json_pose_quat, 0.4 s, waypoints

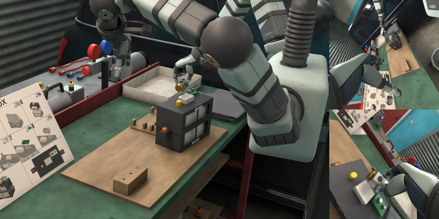R 437 -405 246, 1 0 -100, 100 -7 1, 14, tips 13 21 104, 13 56 105, 6 38 53, -8 36 47. L 443 200 492, 0 -1 -100, -17 98 -1, 81, tips 13 10 103, 18 -89 104, 3 -89 105, -11 -90 102. Camera 63 1171 859, 24 -88 -41, -96 -29 6
{"right": {"position": [0.437, -0.405, 0.246], "rotation": [0.004, 0.732, 0.681, 0.006], "gripper": 0.014, "thumb": [0.013, 0.021, 0.104], "index": [0.013, 0.056, 0.105], "middle": [0.006, 0.038, 0.053], "ring": [-0.008, 0.036, 0.047]}, "left": {"position": [0.443, 0.200, 0.492], "rotation": [0.001, 0.087, -0.996, 0.005], "gripper": 0.081, "thumb": [0.013, 0.010, 0.103], "index": [0.018, -0.089, 0.104], "middle": [0.003, -0.089, 0.105], "ring": [-0.011, -0.090, 0.102]}}

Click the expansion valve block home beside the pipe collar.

{"right": {"position": [0.413, -0.474, 0.235], "rotation": [0.003, 0.818, 0.575, 0.004], "gripper": 0.000, "thumb": [0.014, 0.035, 0.101], "index": [0.015, 0.043, 0.102], "middle": [0.006, 0.038, 0.052], "ring": [-0.008, 0.035, 0.048]}}
